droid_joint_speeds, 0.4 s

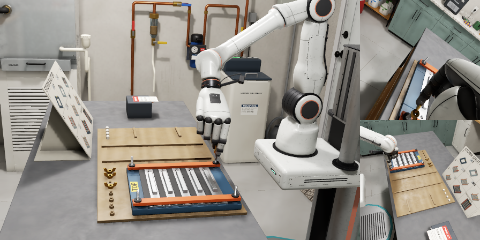R joints -2 -5 129 24 70 -127, 418 147 102, 0 0 -100, 9 100 0, 18, tips 21 39 176, 21 92 177, 9 64 89, -14 60 80, -31 59 72. Torso joints 475. Base. Camera 796 1361 645, -19 -92 -34, -98 18 5

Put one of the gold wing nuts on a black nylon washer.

[-0.02, 0.04, 0.01, 0.04, -0.05, -0.01, 0.98, 0.000, 0.000, 0.000, 0.000, 0.000, 0.000, 0.000, 0.000, 0.000, 0.000, 0.000, 0.000, 0.000, 0.000, 0.000, 0.000, 0.000, 0.000, 0.000]
